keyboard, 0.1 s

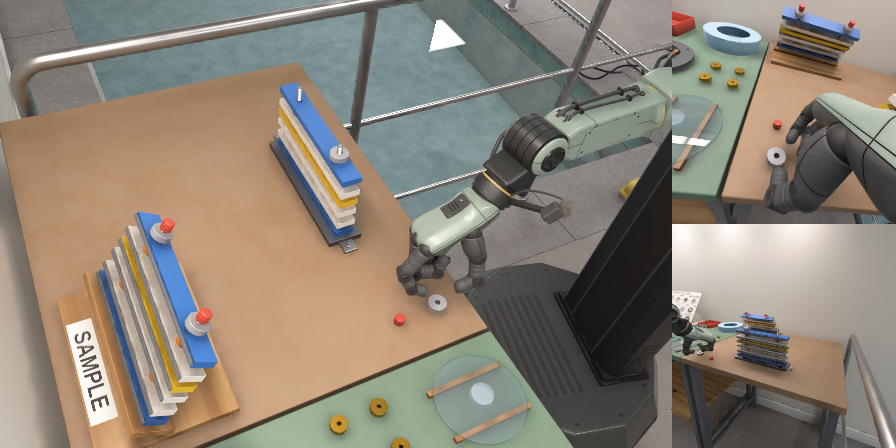R 230 790 562, 6 94 -33, -98 0 -17, 25, tips 22 26 129, 23 86 131, 8 53 90, -14 48 80. Base. Camera 812, 7 75 66, 100 -9 0

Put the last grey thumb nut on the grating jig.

-
